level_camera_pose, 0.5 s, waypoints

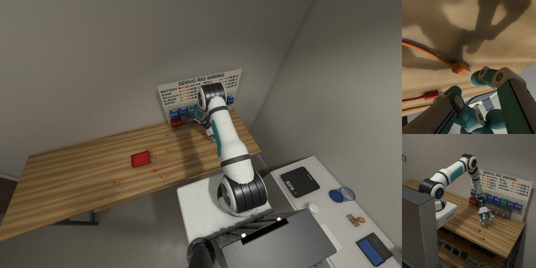R 150 906 588, 64 75 -15, 73 -66 -17, 38, tips 0 28 100, 17 -6 147, 16 22 108, -15 20 107, -17 -6 147. Camera 950, 0 83 56, 100 0 0
R537727397564575485573434483038t500500500i500500500m500500500r500500500l500500500

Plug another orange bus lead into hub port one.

R537733397564575486573434484038
